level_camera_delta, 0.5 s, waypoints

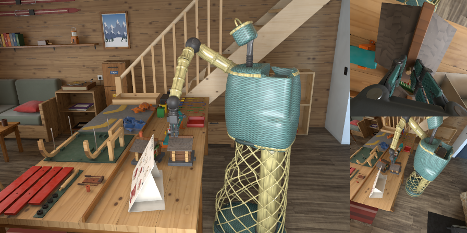R -34 756 1848, 0 100 0, -13 0 -99, 22. Base. Camera 951, -1 32 95, 100 4 0

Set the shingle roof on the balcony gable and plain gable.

R500512499500500500492 B500500500
